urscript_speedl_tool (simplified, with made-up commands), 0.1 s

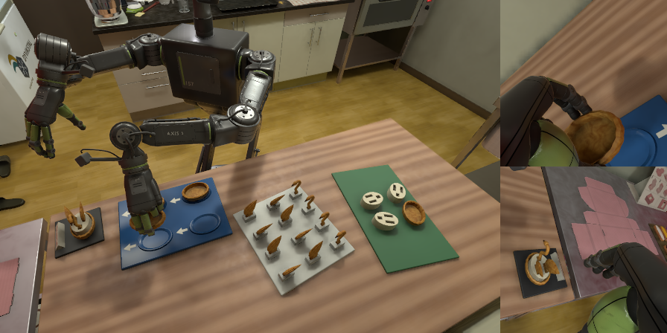R -489 478 536, 0 100 0, -30 0 -95, 96, tips 15 -12 123, 21 106 124, 4 106 125, -13 107 122, -28 104 102. L -261 599 365, -1 100 -1, -35 1 94, 59, tips 15 -6 125, 24 -78 126, 6 -83 125, -10 -43 56, -22 -41 51. Base. Camera 728, 1 73 68, 100 -2 0

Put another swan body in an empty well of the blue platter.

right: speedl(in_tool([0.000, 0.000, 0.000, 0.00, 0.00, 0.00]), a=5)
right: rq_move(0)
right: set_thumb([0.000, 0.000, 0.000])
right: set_index([0.000, 0.000, 0.000])
right: set_middle([0.000, 0.000, 0.000])
right: set_ring([0.000, 0.000, 0.000])
right: set_little([0.000, 0.000, 0.000])
left: speedl(in_tool([0.004, 0.004, 0.138, 0.00, 0.00, 0.00]), a=5)
left: rq_move(136)
left: set_thumb([0.000, 0.000, 0.000])
left: set_index([0.000, 0.000, 0.000])
left: set_middle([0.000, 0.000, 0.000])
left: set_ring([0.000, 0.000, 0.000])
left: set_little([0.000, 0.000, 0.000])
set_base([0.000, 0.000, 0.00])
